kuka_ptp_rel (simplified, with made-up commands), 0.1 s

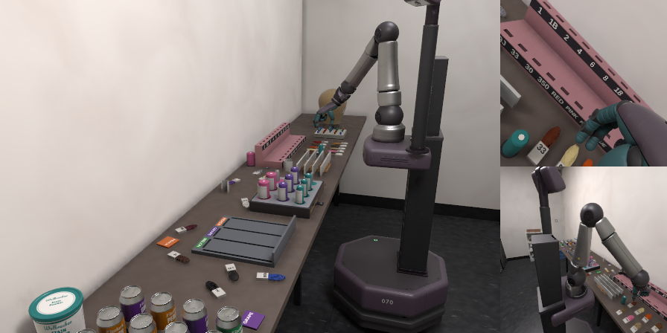R joints 57 12 9 125 56 36 -104, 375 -200 135, 0 -1 -100, 98 19 0, 40, tips 15 19 124, 24 74 125, 6 74 125, -10 40 66, -22 39 60. Torso joints 562. Base. Camera 42 1848 642, 32 -89 -33, -94 -33 -3

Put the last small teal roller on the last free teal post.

PTP_REL {A1 -0.47, A2 0.61, A3 0.85, A4 0.33, A5 -0.02, A6 0.58, A7 -2.42}
GRIP(40.6)
